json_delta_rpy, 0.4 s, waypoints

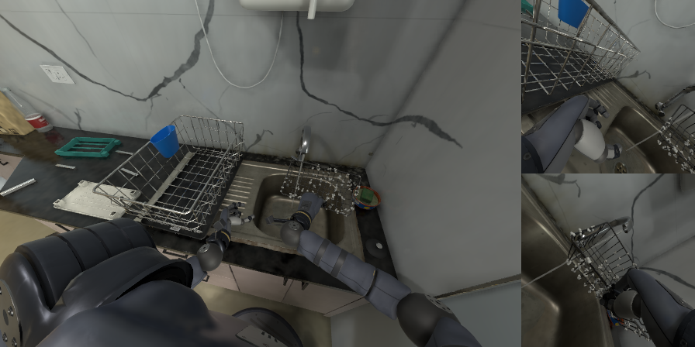R 567 58 260, 60 -30 -74, 80 23 56, 0, tips 14 49 123, 21 46 124, 4 53 125, -12 47 120, -28 49 109. L 408 274 259, 85 -39 -36, -39 -92 7, 35, tips 15 -12 125, 15 -82 126, 6 -44 74, -10 -40 66, -22 -39 60. Base. Head 30 46. Camera 120 41 845, 60 35 -72, 51 -86 0

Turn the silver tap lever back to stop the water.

{"right": {"position": {"x": 9.9, "y": 10.0, "z": 2.2}, "rotation": {"roll": -0.7, "pitch": 0.2, "yaw": 3.2}, "thumb": {"thumb_x": 2.3, "thumb_y": 9.5, "thumb_z": -3.7}, "index": {"index_x": -1.4, "index_y": -4.9, "index_z": -2.0}, "middle": {"middle_x": 0.1, "middle_y": -4.1, "middle_z": -1.9}, "ring": {"ring_x": 0.4, "ring_y": -1.2, "ring_z": -0.2}, "little": {"little_x": -0.1, "little_y": -0.3, "little_z": 0.0}}, "left": {"position": {"x": 0.2, "y": 0.3, "z": 0.1}, "rotation": {"roll": 0.0, "pitch": -0.1, "yaw": 0.1}, "grip": 0.36, "thumb": {"thumb_x": 0.1, "thumb_y": -0.9, "thumb_z": -0.1}, "index": {"index_x": 0.1, "index_y": -0.1, "index_z": 0.2}, "middle": {"middle_x": 0.0, "middle_y": 0.4, "middle_z": 0.0}, "ring": {"ring_x": -0.1, "ring_y": -0.4, "ring_z": -0.1}, "little": {"little_x": 0.3, "little_y": -0.4, "little_z": -0.2}}, "head": {"pan": -0.1, "tilt": 0.0}}
